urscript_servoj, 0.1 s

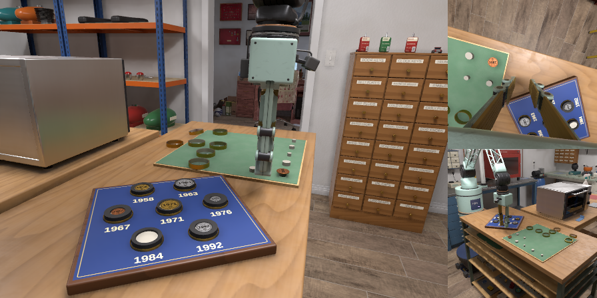R joints 11 51 91 0 40 71, 858 -161 943, -4 1 -100, -99 -13 3, 42. Torso joints 219. Base. Camera 291 -255 1155, 90 29 -31, 32 -95 2
servoj([0.1930, 0.8846, 1.5933, 0.0039, 0.7006, 1.2459])
rq_move(194)
set_torso([0.219])
set_base([0.000, 0.000, 0.0000])

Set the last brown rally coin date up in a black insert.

servoj([0.1980, 0.9484, 1.4394, -0.0020, 0.7589, 1.0177])
